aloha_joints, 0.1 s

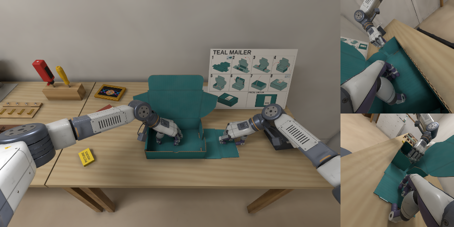R joints 36 43 -44 69 99 -74 -87, 528 -267 1, 1 11 -99, 0 99 11, 28, tips 16 16 108, 17 75 108, 6 43 74, -10 40 66, -22 38 59. L joints 60 26 -85 78 93 -49 -49, 526 8 17, 1 0 -100, 0 100 0, 52, tips 14 -9 125, 21 -75 125, 4 -77 125, -12 -76 121, -28 -79 109. Torso joints 692. Base. Head 0 48. Camera 125 -2 652, 67 0 -74, 0 -100 0
[1.055, 0.449, -1.475, 1.366, 1.623, -0.858, -0.853, 0.54, 0.014, -0.009, 0.125, 0.021, -0.075, 0.125, 0.004, -0.077, 0.125, -0.012, -0.076, 0.121, -0.028, -0.079, 0.109, 0.637, 0.756, -0.762, 1.210, 1.731, -1.289, -1.510, 0.29, 0.016, 0.016, 0.108, 0.017, 0.075, 0.108, 0.006, 0.043, 0.074, -0.010, 0.040, 0.066, -0.022, 0.038, 0.059, 0.692, 0.000, 0.000, 0.000, 0.002, 0.838]

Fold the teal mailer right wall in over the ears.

[1.037, 0.444, -1.479, 1.340, 1.627, -0.852, -0.879, 0.52, 0.014, -0.014, 0.125, 0.021, -0.081, 0.126, 0.004, -0.077, 0.126, -0.012, -0.076, 0.121, -0.027, -0.078, 0.109, 0.636, 0.752, -0.740, 1.208, 1.774, -1.311, -1.528, 0.25, 0.016, 0.020, 0.106, 0.017, 0.075, 0.108, 0.006, 0.043, 0.074, -0.010, 0.041, 0.066, -0.021, 0.038, 0.059, 0.691, 0.000, 0.000, 0.000, 0.003, 0.838]
